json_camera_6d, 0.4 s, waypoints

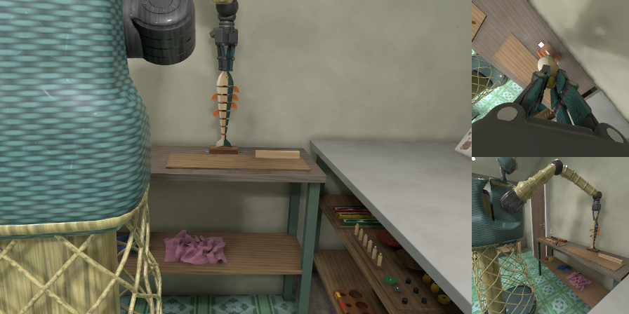R -41 -368 1644, -3 96 28, 84 -13 53, 13. Base. Camera 463, 3 -96 -28
{"arm": {"position": [-0.041, -0.368, 1.644], "rotation": [-0.541, -0.254, 0.802, 0.841, -0.126, 0.527], "gripper": 0.013}, "base": [0.000, 0.000, 0.000]}

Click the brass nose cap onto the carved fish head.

{"arm": {"position": [-0.041, -0.369, 1.644], "rotation": [-0.541, -0.253, 0.802, 0.840, -0.125, 0.528], "gripper": 0.023}, "base": [0.000, 0.000, 0.000]}
